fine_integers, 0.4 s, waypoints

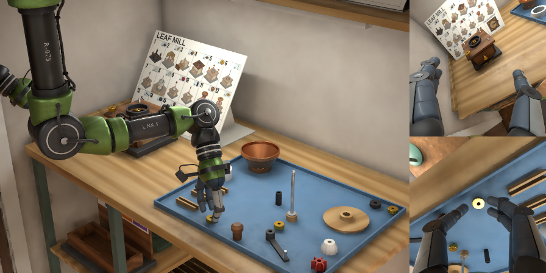R 368 -376 40, 2 5 -100, 42 90 5, 32, tips 0 -26 145, 12 24 146, -12 24 146. L 306 134 211, 88 -10 -46, -37 -76 -54, 126, tips 0 75 145, 12 -74 147, -12 -74 147. Base. Camera -570 -1291 880, 64 63 -44, 69 -72 -3
36757,-37607,4042,6796,30600,831,3247,0,-2557,14538,1152,2389,14613,-1151,2411,14612,30603,13395,21127,-22885,9229,-14486,12610,0,7517,14544,1151,-7403,14656,-1151,-7404,14655,0,0,0

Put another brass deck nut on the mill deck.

36757,-37625,2558,6802,30618,799,2800,0,-2157,14538,1152,2089,14613,-1151,2111,14612,30603,13391,21130,-22902,9224,-14487,12610,0,7519,14542,1151,-7410,14652,-1151,-7410,14652,1,-11,0
